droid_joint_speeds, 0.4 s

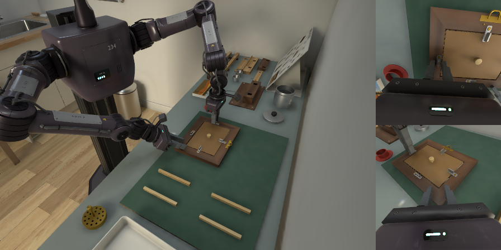R joints 94 33 -126 115 -2 -22 -88, 468 70 43, 42 70 -58, 86 -52 0, 30. L joints 117 49 -131 103 -67 12 -26, 478 280 49, -1 0 -100, 24 -97 0, 17. Torso joints 655. Base. Camera 951 -389 690, -54 55 -64, 73 69 -2

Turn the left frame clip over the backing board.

[0.00, 0.00, 0.00, 0.00, 0.00, 0.00, 0.00, 0.72, -0.02, -0.01, 0.00, -0.01, 0.01, -0.01, 0.00, 0.98, 0.000, 0.000, 0.000, 0.000]
